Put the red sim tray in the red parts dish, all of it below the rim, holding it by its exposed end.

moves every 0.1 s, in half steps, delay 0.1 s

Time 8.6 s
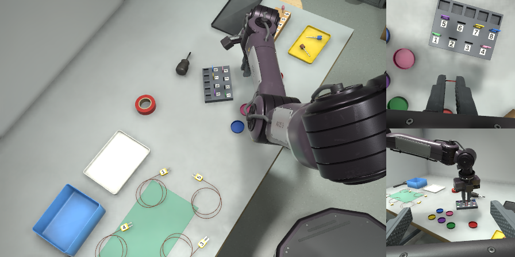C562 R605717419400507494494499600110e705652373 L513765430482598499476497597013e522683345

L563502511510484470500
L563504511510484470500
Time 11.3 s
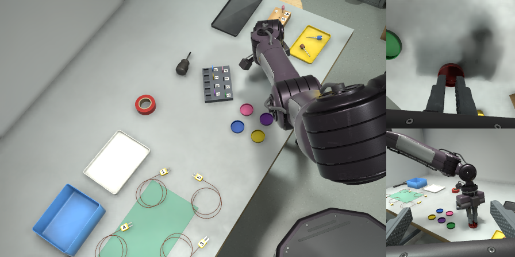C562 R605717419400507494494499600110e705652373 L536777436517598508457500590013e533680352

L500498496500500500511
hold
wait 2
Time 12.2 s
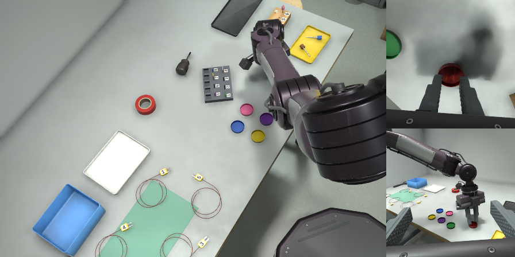C562 R605717419400507494494499600110e705652373 L536777436517598508457500590024e533680352

L502456496491500520500
L509450499488498526509
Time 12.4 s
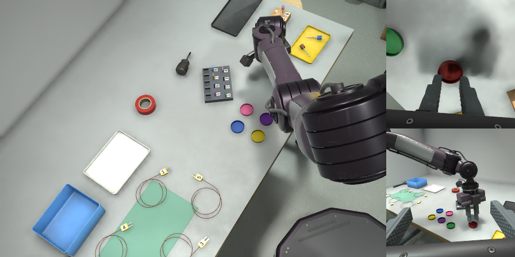C562 R604717419400507494494499600110e705652373 L536774436513599506457500590024e533681350

L511450503485498530500
L512450504485500530508
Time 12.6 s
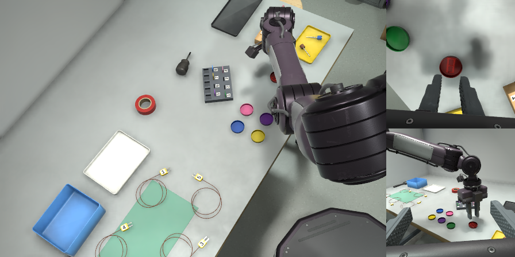C562 R604717419400507494494499600110e705652373 L537769436503600502457500590031e535682350

L512452504485502530500
L510462501488500523500
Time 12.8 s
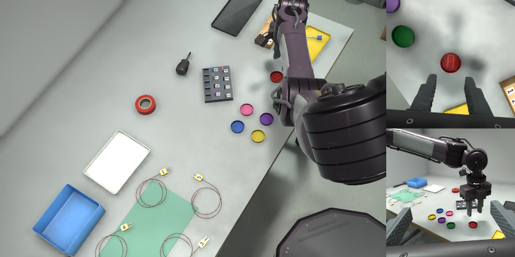C562 R605717419400507494494499600110e705652373 L538763437492600496457500590039e536680353

L503480498
Le497484518
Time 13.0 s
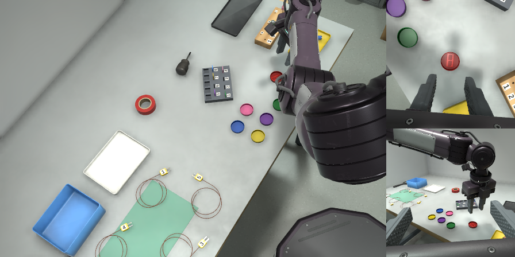C562 R605717419400507494494499600110e705652373 L540759437482598492457499590039e537677356

L501490497498500504505
L508474502492500514500
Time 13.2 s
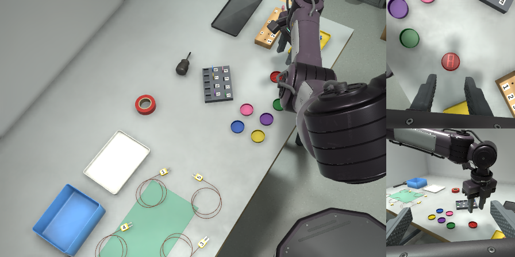C562 R605717419400507494494499600110e705652373 L540759437481598491457500590039e537676357

L516466504489500521500
L514470503493500516500
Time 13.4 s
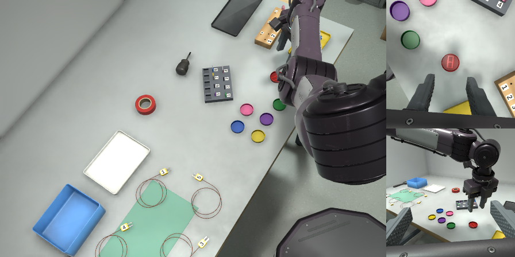C562 R604717419400507494494499600110e705652373 L540757438476596489457500590044e538673360

L506480499
hold
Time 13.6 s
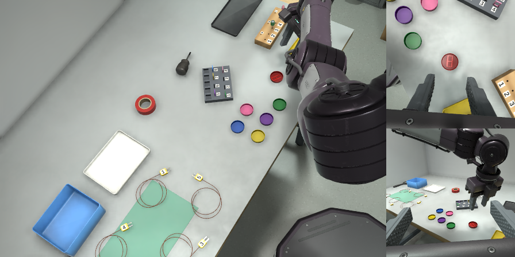C562 R605717419400507494494499600110e705652373 L542754439470594486457500590044e541669363

hold
hold
